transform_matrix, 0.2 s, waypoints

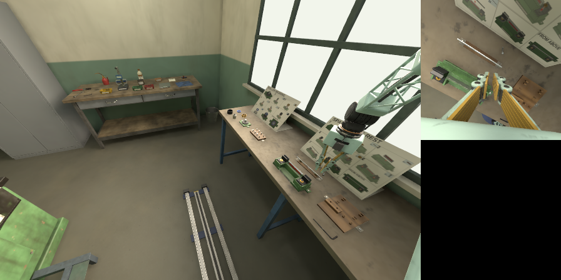R 811 -36 112, -2 1 -100, -30 -95 0, 13. Base. Camera 54 252 728, 68 38 -63, 49 -87 0
matrix: 0.953 -0.303 -0.020 0.811 -0.303 -0.953 0.007 -0.036 -0.021 0.000 -1.000 0.112; gripper: 0.013
base: 0.000 0.000 0.000

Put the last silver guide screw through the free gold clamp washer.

matrix: 0.972 -0.236 -0.003 0.865 -0.236 -0.972 -0.005 -0.076 -0.002 0.006 -1.000 0.093
